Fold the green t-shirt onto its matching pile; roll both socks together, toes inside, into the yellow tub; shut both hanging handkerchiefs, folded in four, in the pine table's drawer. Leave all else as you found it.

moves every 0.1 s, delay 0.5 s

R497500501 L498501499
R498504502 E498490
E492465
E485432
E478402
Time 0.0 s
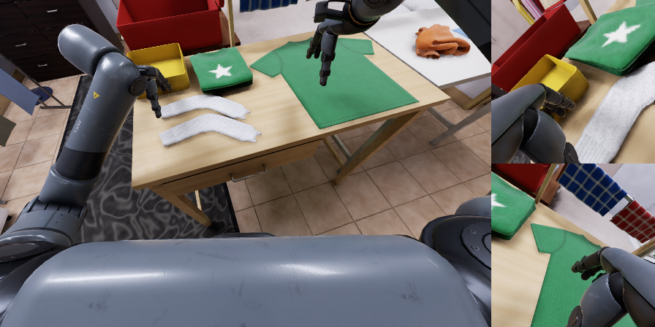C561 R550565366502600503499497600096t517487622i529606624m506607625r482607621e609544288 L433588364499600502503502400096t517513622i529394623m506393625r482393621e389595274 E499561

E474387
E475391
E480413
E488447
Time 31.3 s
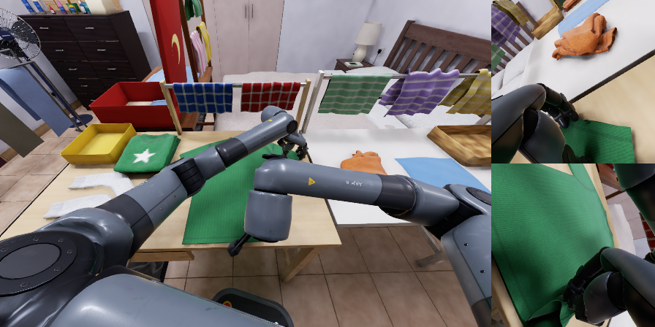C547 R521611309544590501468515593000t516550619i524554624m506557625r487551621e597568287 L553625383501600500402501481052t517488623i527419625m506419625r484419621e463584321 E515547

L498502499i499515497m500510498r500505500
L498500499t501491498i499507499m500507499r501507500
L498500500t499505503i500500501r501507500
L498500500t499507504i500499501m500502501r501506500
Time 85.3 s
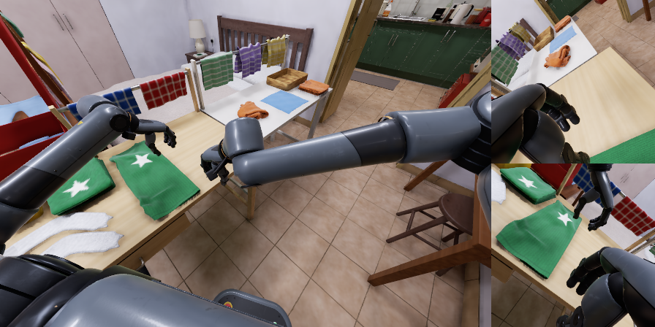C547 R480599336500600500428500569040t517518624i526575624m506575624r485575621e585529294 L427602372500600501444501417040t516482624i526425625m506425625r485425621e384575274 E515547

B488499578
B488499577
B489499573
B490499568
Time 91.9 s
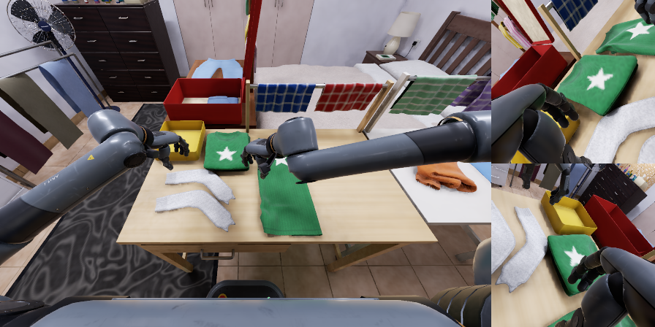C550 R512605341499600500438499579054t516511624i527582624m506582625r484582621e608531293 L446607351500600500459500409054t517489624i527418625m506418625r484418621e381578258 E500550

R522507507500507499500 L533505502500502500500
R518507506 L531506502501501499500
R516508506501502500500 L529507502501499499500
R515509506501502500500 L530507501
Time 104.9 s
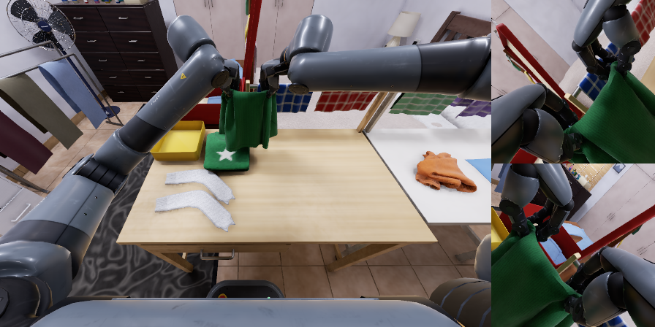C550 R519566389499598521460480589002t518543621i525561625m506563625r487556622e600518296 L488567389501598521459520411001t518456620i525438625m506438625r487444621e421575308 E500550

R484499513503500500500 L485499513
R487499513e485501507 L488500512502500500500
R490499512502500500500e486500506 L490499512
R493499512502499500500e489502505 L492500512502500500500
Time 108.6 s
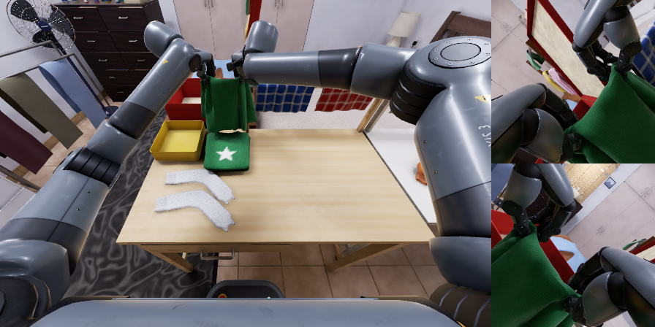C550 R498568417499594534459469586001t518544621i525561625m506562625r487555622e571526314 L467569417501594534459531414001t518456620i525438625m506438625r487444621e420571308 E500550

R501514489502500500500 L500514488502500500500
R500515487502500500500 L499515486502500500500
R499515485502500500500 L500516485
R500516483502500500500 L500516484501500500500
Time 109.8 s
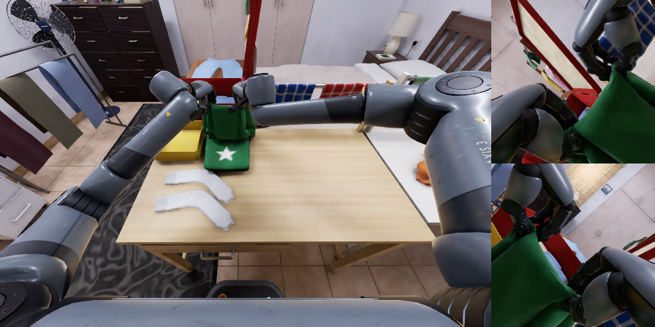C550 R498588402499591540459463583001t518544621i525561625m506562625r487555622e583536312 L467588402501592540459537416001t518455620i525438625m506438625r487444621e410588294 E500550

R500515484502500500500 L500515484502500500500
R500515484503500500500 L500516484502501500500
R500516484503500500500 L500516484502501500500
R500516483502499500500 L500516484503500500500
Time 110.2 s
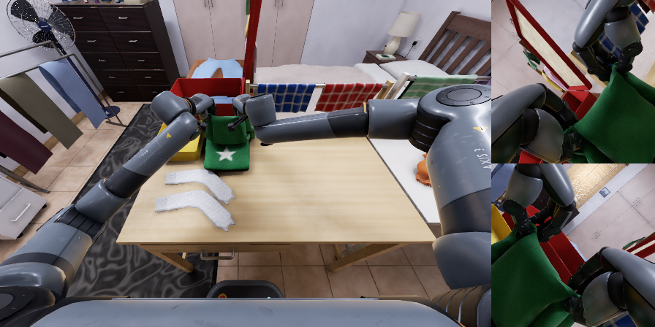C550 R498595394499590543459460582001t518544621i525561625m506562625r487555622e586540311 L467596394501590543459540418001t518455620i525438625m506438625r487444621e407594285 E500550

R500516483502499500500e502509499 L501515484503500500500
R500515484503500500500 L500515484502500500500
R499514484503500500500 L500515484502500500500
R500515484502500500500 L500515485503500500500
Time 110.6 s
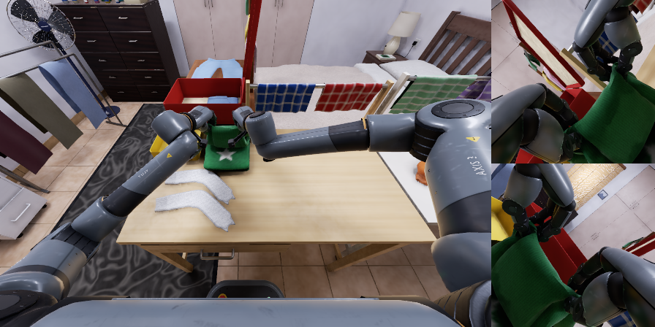C550 R498602387499589546460457581001t518544621i525561625m506562625r487555622e589546310 L467603386501589546459542419001t518455620i525438625m506438625r487444621e405599277 E500550

R500514485502500500500 L500513485503500500500
R500513486503500500500 L500513485502500500500
R500512486503500500500 L500512486502500499500
R500511487502500500500e500508499 L500511487503500499500
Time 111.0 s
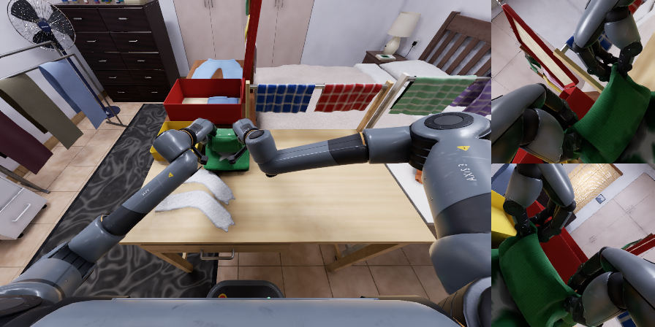C550 R498609380499587550459454579001t518544621i525561625m506562625r487555622e591551309 L467610380501587550459545421001t518455620i525438625m506438625r487444621e405604268 E500550

R500510487502500500500e499505500 L500510488503500500500
R500510487503500500500 L500510488502500500500
R500510487 L500509487502500500500
R500509487502500500500 L500509487502500500500
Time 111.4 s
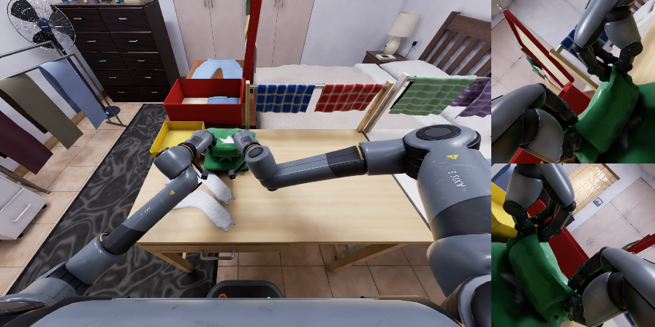C550 R498615373499585553459451577001t518544621i525561625m506562625r487555622e592557308 L467616373501585553459548423001t518455620i525438625m506438625r487444621e405608258 E500550

R499507488503500500500 L500508488502500500500
R500507490 L500507490503500500500
R500506492502500500500 L500506493
R500504495 L500504495502500500500
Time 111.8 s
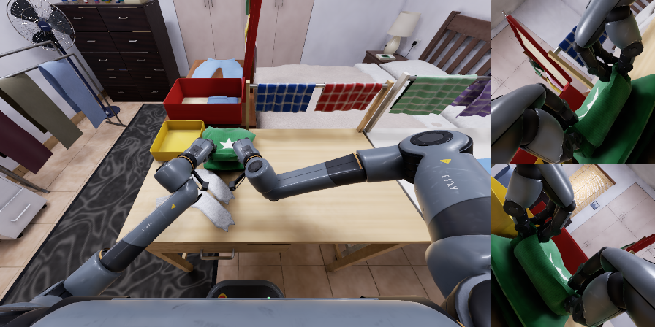C550 R498619367499583556460448575001t518544621i525561625m506562625r487555622e592559307 L467620368501583556459552425001t518455620i525438625m506438625r487444621e407611250 E500550

R500502498501499500500
R500501499 L500501499
hold
hold
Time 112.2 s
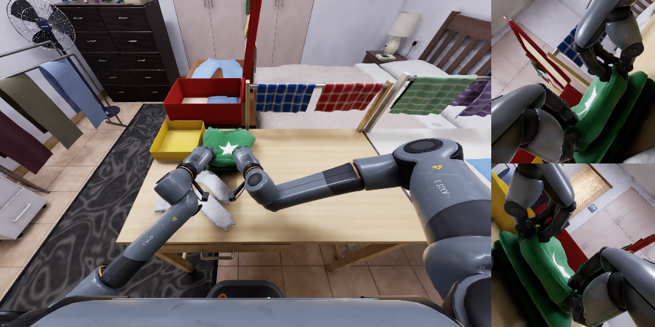C550 R498623363499581559460446574001t518544621i525561625m506562625r487555622e592563307 L467624363501581559459554427001t518455620i525438625m506438625r487444621e409613242 E500550

R500500499501500499500 L500501499
R500500498 L499501498501500500500
R500501497501500500500 L499501497
R501501496 L499501496501500500500
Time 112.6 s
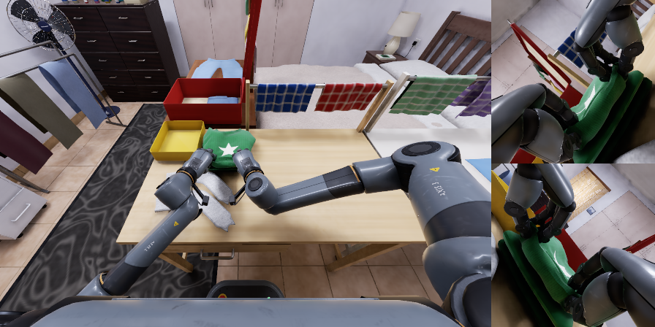C550 R498624361498580561459444572001t518544621i525561625m506562625r487555622e592565306 L467625361501579561459556428001t518455620i525438625m506438625r487444621e410614240 E500550

R501501496 L499501496
R501501496501500500500 L499501496501500500500
R500501496e499501500 L499501496
R500501496501500500500e499499501 L499501496501500500500
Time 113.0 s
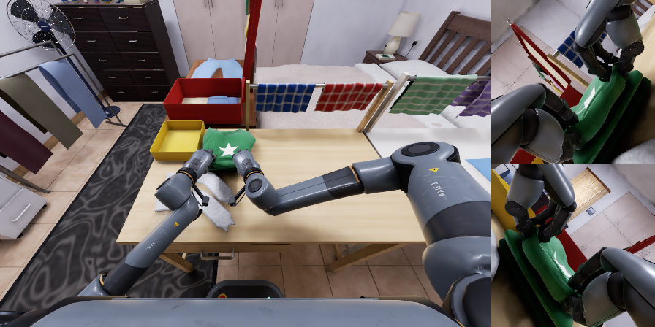C550 R498624361499579561459444572001t518544621i525561625m506562625r487555622e592565306 L467625361501579561459556428001t518455620i525438625m506438625r487444621e411614239 E500550

R500501496 L499501496
R500501497501500500500 L499501497501500500500
hold
hold
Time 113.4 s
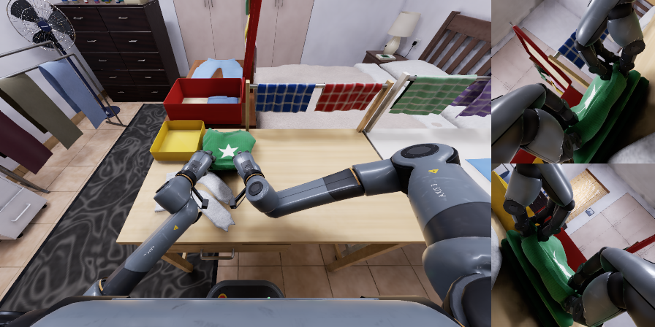C550 R498624359499578562459443571001t518544621i525561625m506562625r487555622e592566306 L466625359501578562459557429001t518455620i525438625m506438625r487444621e411614236 E500550

hold
hold
Lt503478489m500511496
Rt502519491i499482493m500489496r500500499 Lt502483492i499516494m500509496
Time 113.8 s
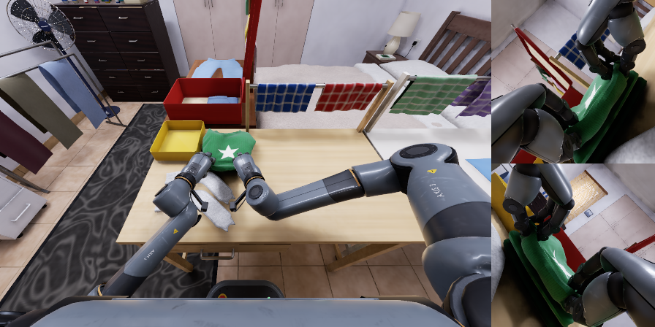C550 R498624358499578563459442571001t518544621i525561625m506562625r487555622e592566306 L466625358501578563459558429001t518455620i525438625m506438625r487444621e412615234 E500550

Rt500504498i499491497m500494498r500503499 Lt502486494i499514495m500508497
R501500500t499490502i500499499m500499499r499506500 Lt502490496i499512496m500507497r500499500
R501500499t499488503i500501500m500500499r499506500 Lt500501500i500506498m500503498r500496500
Rt499489502 Lt500510503i500501500m500501500r499494500
Rt499493501 Lt499512503i500499500m500499500
Rt500498500 Lt499510502m500499500
Rt500499500i500502500m500501500r500502500 Lt499506501
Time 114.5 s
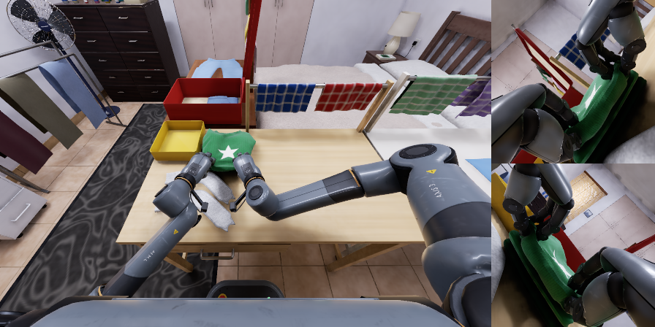C550 R498625358499577563459442570003t518542621i525561625m506562625r487557621e592566306 L466626358501577564459558430001t517456621i525438625m506438625r487444621e412615234 E500550

Rt500498500i500503500m500503500r500504500 L499499500t500505500i500496500m500497500r500496500
R501500500t500499500i500502500m500502500r500502500 L499499499t500501500i500499500m500499500r500498500
R501499500t500495500i500505500m500506500r500505500 Lt500505500i501494500m500494500r499494500
R501499499t500499500i500501500m500502500r500501500 L499500499t500501500i500499500m500499500r500499500
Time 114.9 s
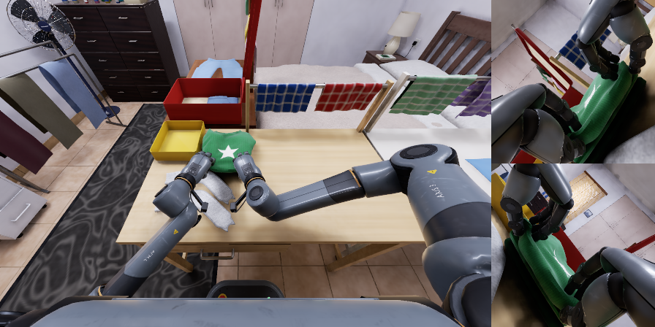C550 R499625358499577563459442570016t516530624i525562625m506562624r486562621e592566306 L466626358501577563459558430012t517466623i525438625m506438625r486438621e412615234 E500550

R502499499t500494500i501506500m500506500r499506500 L498499499t500506500i501494500m500494500r499494500
Rt500495500i501505500m500505500r499506500 Lt500506500i501494500m500494500r499494500
R501499498 L498499499m500495500
R502497497 L498498497i500498500e494496499
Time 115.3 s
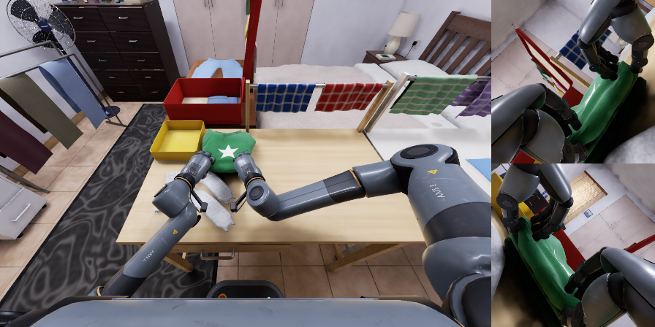C550 R499625358499577563459442570020t516528624i525565625m506565624r486565621e592566306 L466625357501577563459558430019t516471624i525436625m506435625r486436621e412614234 E500550

R503495494 L498496495
R502494492 L497494493
R503493491 L497492491
R504492490 L496492490
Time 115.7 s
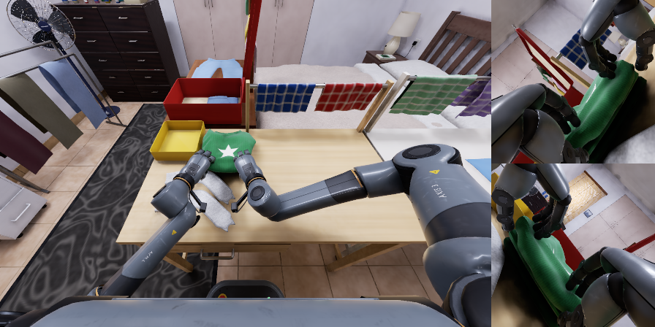C550 R499624357499577563459442570032t516523624i526571625m506571624r485572621e593566305 L465625357501577563459558430033t516478624i526429625m506428625r485429621e412614233 E500550

R504492490 L496492490
R504491490e504493499 L496491491
R505491492 L495491491
R505491494 L494491492
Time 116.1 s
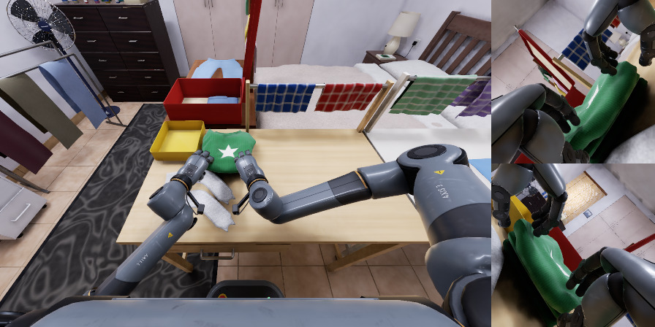C550 R500623355499577563459442570034t516522624i526572625m506572624r485573621e594565304 L464624355501577564459558430035t516479624i526428625m506428625r485427621e409613232 E500550

R508491496496498500500 L492491494496502500500
R511491499492495499500 L489491495492505501500
R514490500490493499500 L486489495491507501500
R516489500490493500500 L483488495490507500500
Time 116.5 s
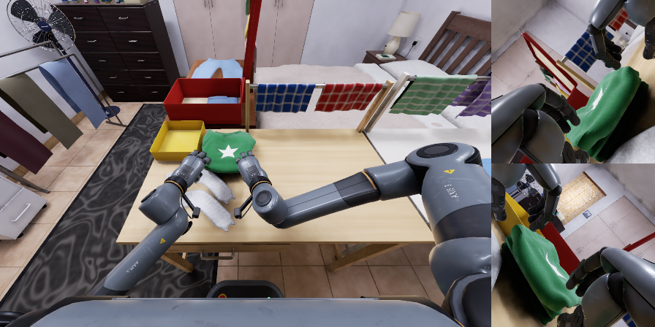C550 R502618350499577564459442570034t516522624i526572625m506572624r485573621e597563303 L462619350501577564459558430035t516479624i526428625m506428625r485427621e406610228 E500550

R520488499490493500500 L481488495489507501500
R522487499490493499500 L479487495490507501500
R523488500490494499500e520469475 L478487495490507501500
R523488501490494500500 L477488495490507501500
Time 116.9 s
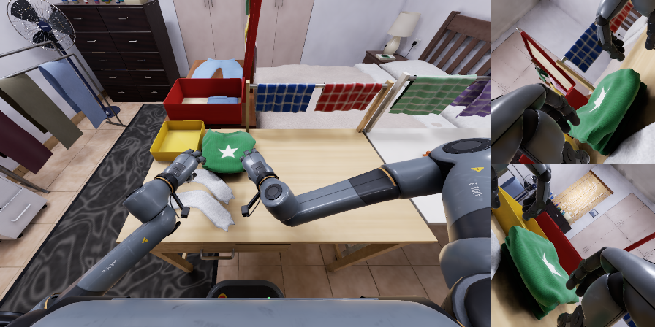C550 R506615348497582557455447572034t516522624i526572625m506572624r485573621e602557300 L458615348503582558455553428035t516479624i526428625m506428625r485427621e397603229 E500550

R522489501489493500500 L477489496489507501500
R522490501489493499500 L477489497489506501500
R519491501491494499500 L481491498490506501500e505431511
R514493500492494500500 L488494499491505501500e507459510
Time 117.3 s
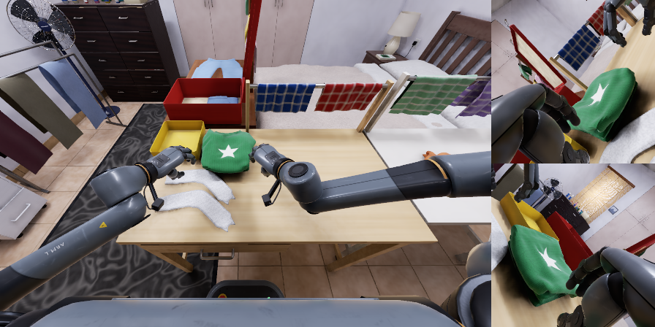C550 R515610348492590544447459574034t516522624i526572625m506572624r485573621e613546291 L450610345508589544447541426035t516479624i526428625m506428625r485427621e380580234 E500550

R511495500491494500500 L491494500492505500500e505479508
R508496501490494499500 L492495500491506500500e503489509
R505497502492495499500 L495496500491506500500e503491511
R502498502496497499500 Le502493507
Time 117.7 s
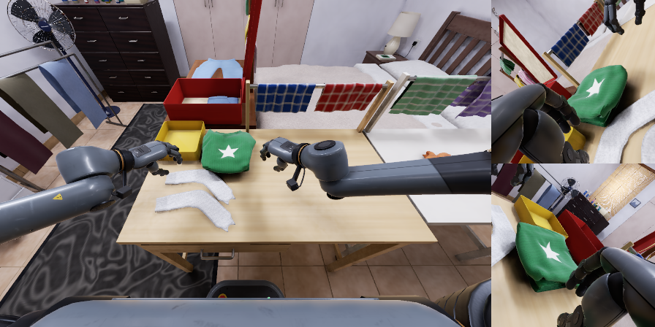C550 R525605347489595529439471573034t516522624i526572625m506572624r485573621e619534280 L440605343510595529438529427035t516479624i526428625m506428625r485427621e374544238 E500550

hold
R501500499
hold
Rt502500500i500503500
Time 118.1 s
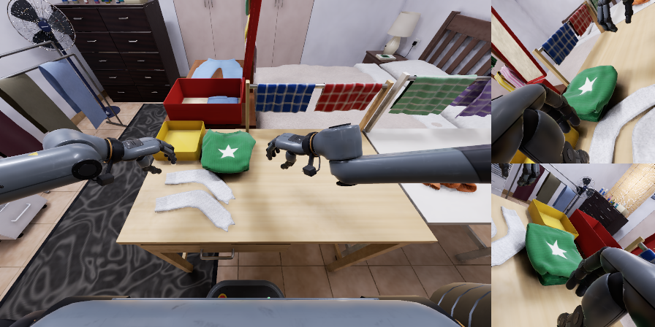C550 R529603347487598515432481570034t516522624i526572625m506572624r485573621e619525276 L436603342512598515432520429035t516479624i526428625m506428625r485427621e376532242 E500550

Rt524512499i501514500m500510502r500503501
Rt546531489i504544492m500526503r499516503 L500500500500501500500
Rt549551472i506554482m500560492r496543496
Rt525560459i505550474m500562482r494557483
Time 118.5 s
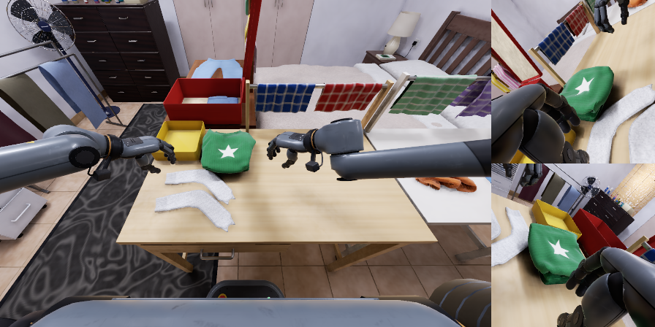C550 R529603347488598512430483569034t516522624i526572625m506572624r485573621e618522276 L436603342512598512431518430035t516479624i526428625m506428625r485427621e377531244 E500550

Rt495552462i503524483m500542480r495550474
Rt486531478i501510491m500517487
Rt490512492i501505494m500508492r499511489
Rt495504498m500507493
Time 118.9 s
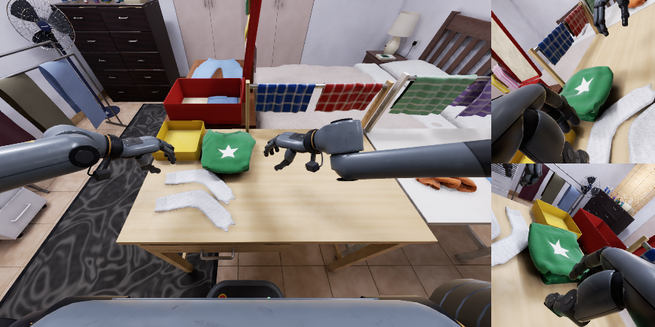C550 R529603347488598512430483570040t554541619i529603622m506592628r484584624e618522276 L436603342512598512430518431035t516479624i526428625m506428625r485427621e377531244 E500550

R501501501500499501500t496503498
R502503504501495502500i500501499
R505506508502491503500m500501499
R508510513502490504500
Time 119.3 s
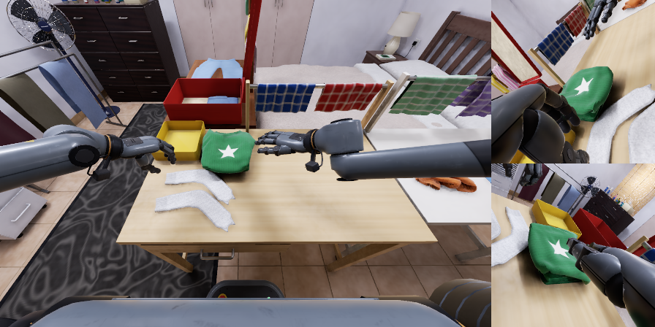C550 R529603347488598512430483570026t563600576i533639601m506647608r478642599e618522276 L436603342512598512430518431035t516479624i526428625m506428625r485427621e377530244 E500550

R510513518502490504500
R513516522502491504500
R514518526502491504500
R515521528502490504500
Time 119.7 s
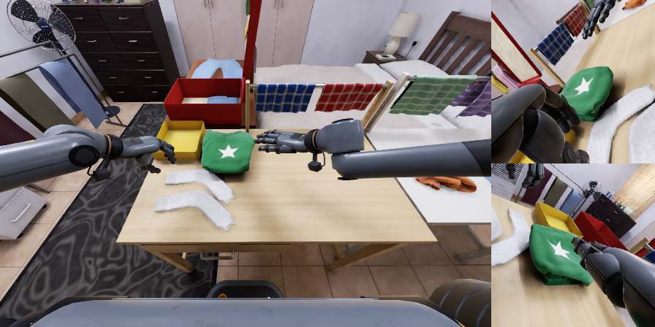C550 R530604348485598513427481566028t559603574i533643596m506653602r478644597e618523276 L436603342512598512430518431035t516479624i526428625m506428625r485427621e377530244 E500550

R515521529502490504500e487514524
R514522529503491504500e490524522
R513522528503491504500e491529520
R512522526502491503500e488531521
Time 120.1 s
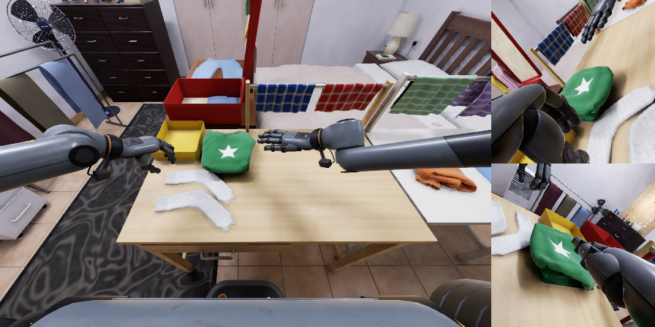C550 R535610357477597513420474553028t559603574i533643596m506653601r478644597e615523281 L436603342512598512430518431035t516479624i526428625m506428625r485427621e377530244 E500550

R510521524502491503500e484528521
R507519521502491504500
R503517517502492504500
R500516513502494502500e486527512
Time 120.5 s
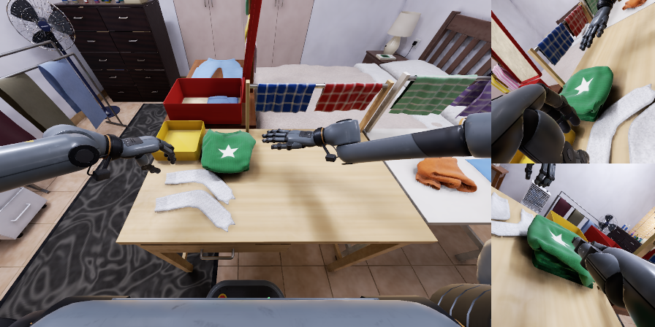C550 R541619369470595512414467540028t559603574i533643597m506653601r478644597e610529292 L436603342512598512430518431035t516479624i526428625m506428625r485427621e377531244 E500550

R498515511501496501500e488526508
R497515509501497501500
R496514508501497501500
R495510507501496502500
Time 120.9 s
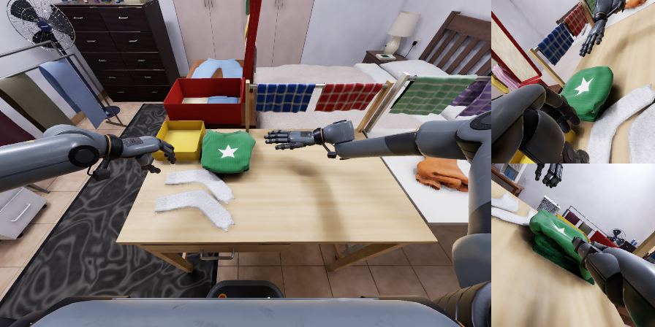C550 R544628379463592510411462526028t559603574i533643597m506653601r478644597e603542301 L436603342512598512430518431035t516479624i526428625m506428625r485427621e377531244 E500550

R493506505 L499500500
R493503502500499500500
R493500501
R492499501
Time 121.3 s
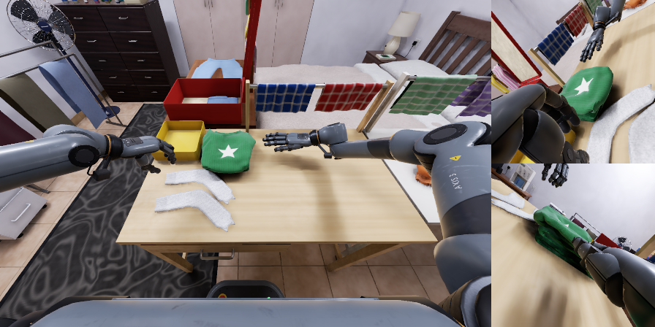C550 R543635384460591508411459519028t559603574i533643597m506653601r478644597e596553305 L436603342512598512430518431035t516479624i526428625m506428625r485427621e377531244 E500550

R491499501
R490500501
R489500501
R488500501
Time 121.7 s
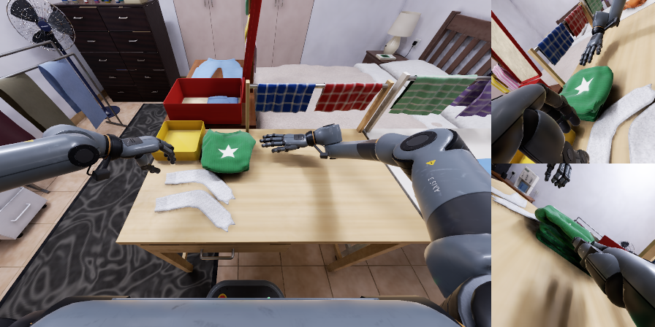C550 R541638385458591507411458516028t559603574i533643597m506653601r478644597e591559308 L436603342512598512430517431035t516479624i526428625m506428625r485427621e377531244 E500550

R489500501
R489500500
R490500500
R491500500
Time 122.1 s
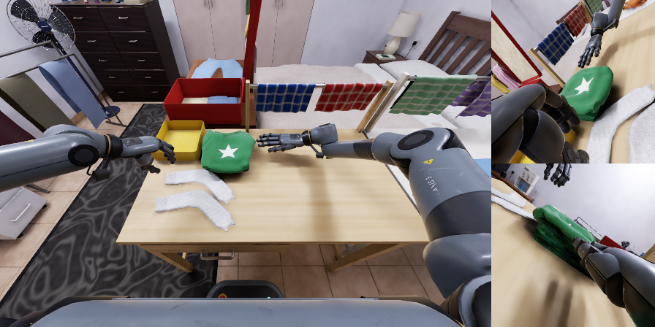C550 R537638386459591507411458516028t559603574i533643597m506653601r478644597e590559308 L436603342512598512430518431035t516479624i526428625m506428625r485427621e377531244 E500550

R492500500
R492500500
R494499500
R496499500
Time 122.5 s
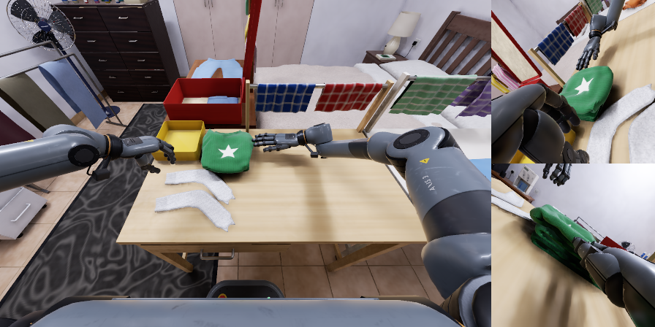C550 R532638386459591507411458516028t559603574i533643597m506653601r478644597e588559309 L436603342512598512430518431035t516479624i526428625m506428625r485427621e377531244 E500550

hold
R499500500
hold
hold
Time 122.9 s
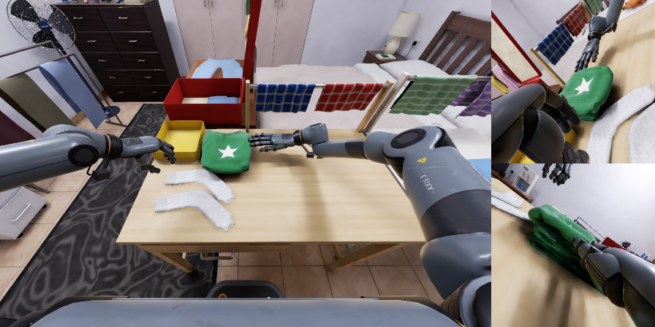C550 R528638386459591507411458516028t559603574i533643597m506653601r478644597e587559310 L436603342512598512430517431035t516479624i526428625m506428625r485427621e377531244 E500550

R502497500
R505493500
R508489500
R508487499
R508486500
R505487500
